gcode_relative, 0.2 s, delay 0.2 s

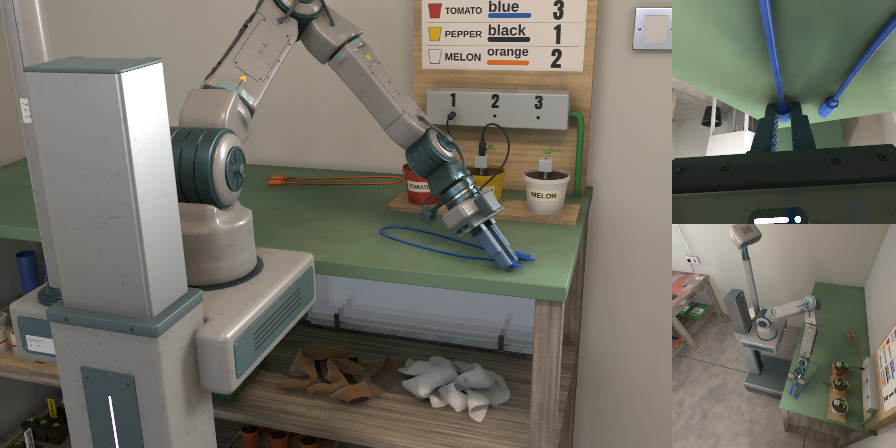R 362 -399 16, -19 -64 -74, 96 -28 0, 13. Base. Camera -915 -595 540, 88 35 -33, 36 -93 -4

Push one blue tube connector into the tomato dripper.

G91 G1 X-0.5 Y0.8 Z7.8 A0.0 B0.0 C0.0 S0.0
